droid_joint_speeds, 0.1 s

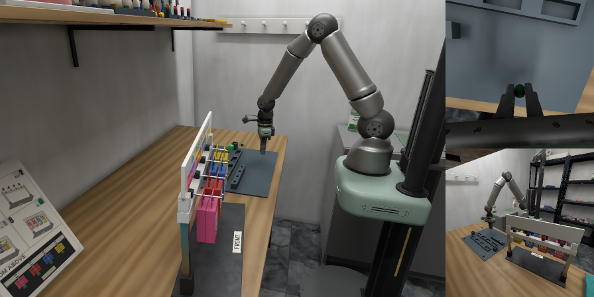R joints 13 30 -9 121 9 29 -43, 444 -154 60, 1 0 -100, 25 -97 1, 15. Torso joints 518. Base. Camera 302 1076 573, 24 -89 -38, -96 -27 1

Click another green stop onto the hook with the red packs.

[-0.63, -0.32, -0.12, 0.13, -0.12, 0.24, 0.70, 1.00, 0.000, 0.000, 0.000, 0.00]
